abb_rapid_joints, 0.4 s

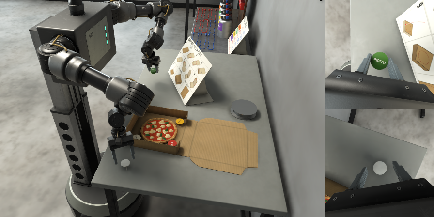R joints 83 15 -144 130 -70 -44 82, 330 -295 61, 20 -27 -94, -81 -59 0, 72. L joints 81 56 -130 140 -84 -44 86, 257 447 107, 4 33 -94, 100 -10 1, 46. Torso joints 844. Base. Camera 716 -1053 1022, -20 76 -62, 97 25 0
T_ROB_R: MoveAbsJ [83.0,15.4,-144.1,130.1,-70.2,-43.8,82.3], vmax, fine, tool0;
T_ROB_R: g_MoveTo 71.8;
T_ROB_L: MoveAbsJ [80.8,55.8,-130.4,139.8,-83.9,-43.5,86.1], vmax, fine, tool0;
T_ROB_L: g_MoveTo 45.8;
Set_torso [844.2];
Set_base [0.0,0.0,0.0];

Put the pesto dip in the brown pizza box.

T_ROB_R: MoveAbsJ [82.8,15.4,-144.0,130.0,-70.4,-43.9,82.5], vmax, fine, tool0;
T_ROB_L: MoveAbsJ [86.3,23.8,-140.2,140.2,-76.6,-32.3,118.4], vmax, fine, tool0;
T_ROB_L: g_MoveTo 42.1;
Set_base [0.1,0.0,0.0];
